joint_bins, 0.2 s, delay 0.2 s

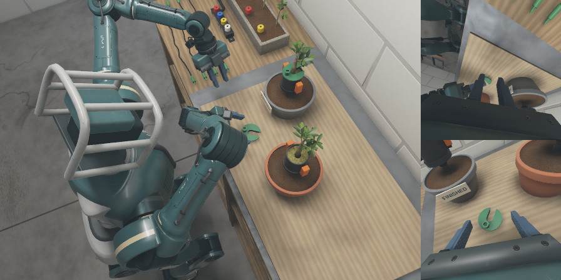R joints 128 -17 -119 109 -104 77 140, 413 69 906, 76 -15 -64, -22 -98 -3, 86. L joints -32 116 40 117 126 -64 141, 405 237 975, 12 -40 -91, 97 25 2, 28. Torso joints 294. Base. Camera 189 -452 1922, 10 46 -88, 93 -36 -9

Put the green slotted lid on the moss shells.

122 126 129 127 122 136 129 199 128 128 128 128 128 128 128 64 129 128 128 128
